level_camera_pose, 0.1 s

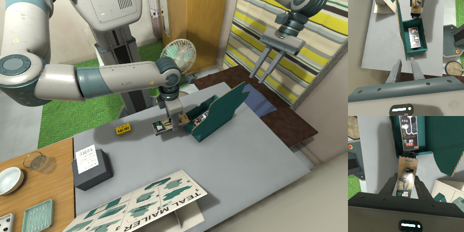R -37 546 379, 0 100 0, 35 0 -94, 58. L 312 428 502, -35 90 -26, -59 0 81, 32. Base. Camera 661, -5 80 60, 100 6 0
R491637345500600500535500406058 L578607376465590474441500581032 B500500500

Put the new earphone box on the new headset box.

R496636347500600500552500415053 L578607375465590474441500581032
